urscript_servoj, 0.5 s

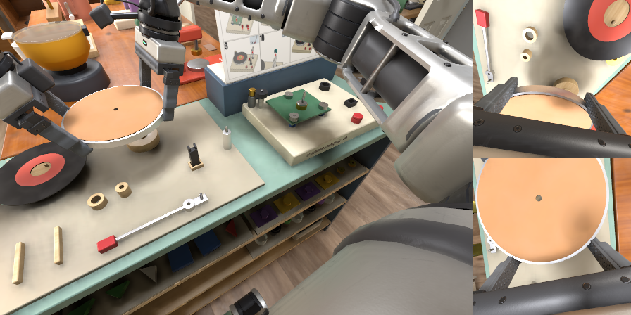R joints 92 32 -81 77 -76 87 -48, 520 -104 140, -3 33 -94, 100 8 0, 106. L joints 101 27 -94 82 109 -76 -31, 506 47 139, 2 -33 -94, 100 9 0, 107. Torso joints 319. Base. Head -32 48. Camera 108 -42 390, 57 -35 -74, -53 -85 0
servoj([1.6116, 0.5531, -1.4155, 1.3521, -1.3248, 1.5271, -0.8332]) # right
rq_move(8) # right
servoj([1.7601, 0.4709, -1.6405, 1.4368, 1.9074, -1.3222, -0.5393]) # left
rq_move(8) # left
set_torso([0.319])
set_base([0.000, 0.000, 0.0000])
set_head([-0.5579, 0.8361])

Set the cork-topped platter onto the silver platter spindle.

servoj([1.6114, 0.5526, -1.4093, 1.3607, -1.3162, 1.5193, -0.8268]) # right
rq_move(10) # right
servoj([1.7622, 0.4707, -1.6339, 1.4452, 1.9103, -1.3097, -0.5288]) # left
rq_move(9) # left
set_base([0.000, 0.000, -0.3032])
set_head([-0.5551, 0.8363])
